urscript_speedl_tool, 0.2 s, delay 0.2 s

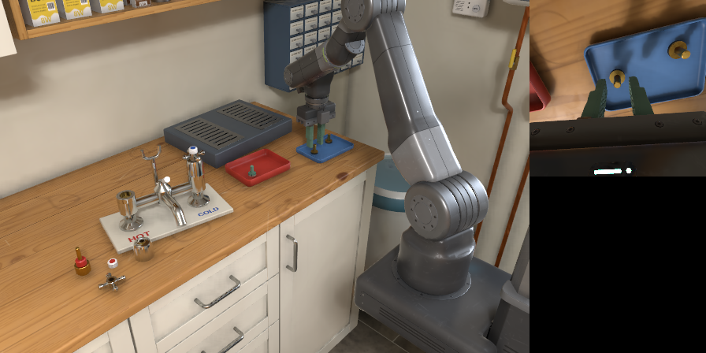R 142 664 1290, 0 100 0, 84 0 54, 28. Camera 708, -1 52 85, 100 2 0

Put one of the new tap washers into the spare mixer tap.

speedl(in_tool([0.000, 0.002, 0.004, 0.00, 0.00, 0.00]), a=5)
rq_move(189)
